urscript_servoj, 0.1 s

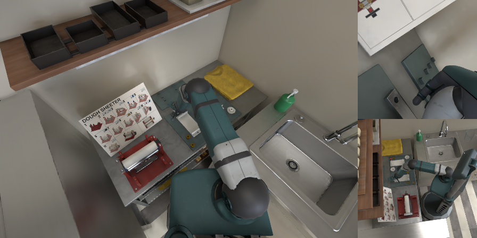R joints -19 77 80 -17 -27, 659 204 41, 18 -22 -96, 77 64 0, 17, tips 15 24 124, 15 69 125, 6 43 74. Torso joints 884. Base. Camera 10 174 971, 53 1 -85, 1 -100 0
servoj([-0.3302, 1.3434, 1.3994, -0.2979, -0.4669])
rq_move(209)
set_thumb([0.015, 0.024, 0.124])
set_index([0.015, 0.069, 0.125])
set_middle([0.006, 0.043, 0.074])
set_torso([0.884])
set_base([0.000, 0.000, 0.0000])

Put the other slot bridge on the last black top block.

servoj([-0.3268, 1.3828, 1.3625, -0.3032, -0.4696])
set_thumb([0.016, 0.024, 0.124])
set_middle([0.006, 0.044, 0.075])
